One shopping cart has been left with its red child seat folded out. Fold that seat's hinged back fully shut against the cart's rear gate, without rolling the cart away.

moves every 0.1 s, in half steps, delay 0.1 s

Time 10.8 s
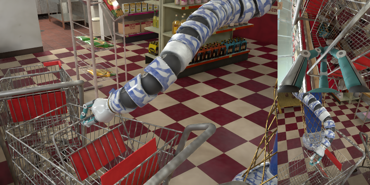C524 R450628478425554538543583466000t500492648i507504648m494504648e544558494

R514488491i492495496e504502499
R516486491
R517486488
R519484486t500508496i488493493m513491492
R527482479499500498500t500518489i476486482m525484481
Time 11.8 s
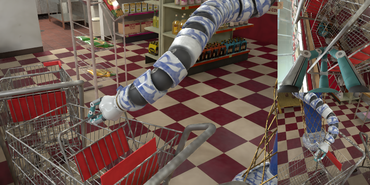C524 R461622470426556537544583465000t500495646i506503647m496504648e552553490

R593472429497502497500t500524483
R597476428497502497500
R597480428499502496500e557506455
R597484426499500496500e559512455
R597492426497500497500
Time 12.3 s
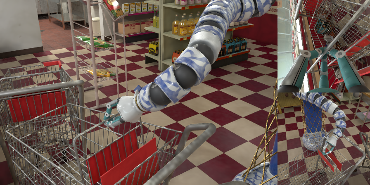C524 R478617456427558537546581463000t500495646i505503647m496504648e563552482

R593496429497500497500
R585502436
R577506443499500496500
R563506453
R553506463
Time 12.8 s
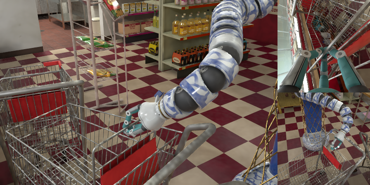C524 R494618443429560536548579462000t500495646i506503647m496504648e574554474

R540506473499502498500
R530504480
R522504485e516516485
R517502488
hold
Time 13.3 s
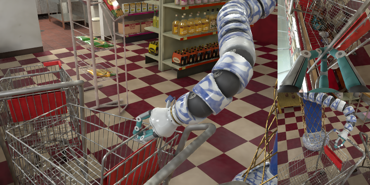C524 R501619438430561536549578462000t500495646i506503647m496504648e578556470

hold
hold
hold
hold
Rt500523484i468482471m532481470
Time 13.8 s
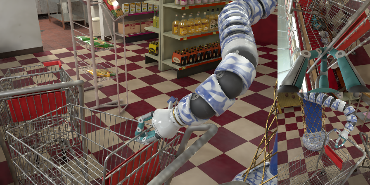C524 R502619437430561536549578462000t500495646i506503647m496504648e579557469

R502496499t500503499i486492491m514491490
R508490498t500461508i529517507m471516506
R513482496t500430503i556533503m443532503
R524462490498498501500t500432500i562537500m437536500
R535444485500496500500t500456493i546527493m452527493
R544420480500492500500t500482494
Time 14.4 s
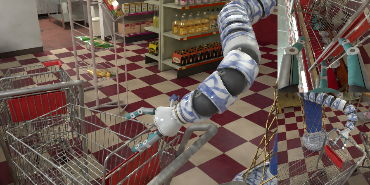C524 R505615436429561535549578462129t500425649i562536651m438536651e580554470

R547404481500490500500t500493497e527444513
R543400483500490500500e524444516
R535406485500490500500m499501500
R524428489
R517446493500494500500
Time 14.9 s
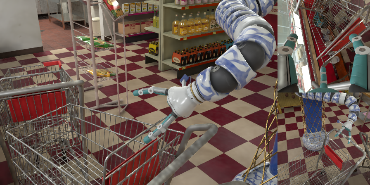C524 R512597432427562530552578465142t500418646i570541646m429541646e585543473

R510470497
hold
hold
R503498501
hold
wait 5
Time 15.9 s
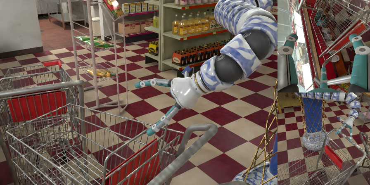C524 R513594432427562529552578466142t500418646i571541646m429541647e585541473

hold
hold
hold
hold
hold
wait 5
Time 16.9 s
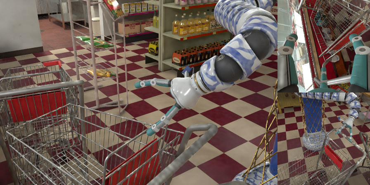C524 R513594432427562529552578466142t500418646i571541646m429541647e585541473

done
